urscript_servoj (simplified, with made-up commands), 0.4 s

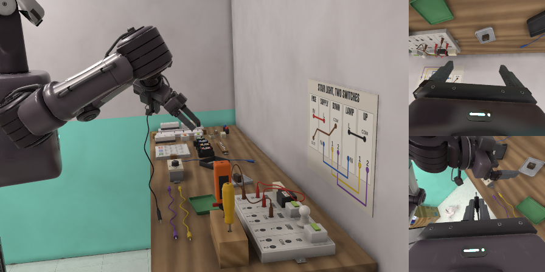R joints 119 26 -95 110 -44 11 -30, 455 128 327, 22 67 -71, 67 -64 -39, 11. L joints 62 49 -39 102 -79 -22 98, 611 183 246, 60 -32 -74, 47 88 0, 110. Torso joints 692. Base. Camera 107 -1181 546, 36 90 -23, 92 -38 -5
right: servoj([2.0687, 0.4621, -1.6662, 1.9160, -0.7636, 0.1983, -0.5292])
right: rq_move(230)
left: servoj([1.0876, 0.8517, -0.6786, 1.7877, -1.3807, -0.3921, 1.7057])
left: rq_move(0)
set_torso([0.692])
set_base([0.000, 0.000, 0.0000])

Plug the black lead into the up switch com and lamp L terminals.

right: servoj([2.0412, 0.4627, -1.5487, 1.8965, -0.8751, 0.1891, 0.0249])
right: rq_move(255)
left: servoj([1.0867, 0.8514, -0.6789, 1.7871, -1.3792, -0.3927, 1.7046])
set_base([0.000, 0.000, 0.0001])
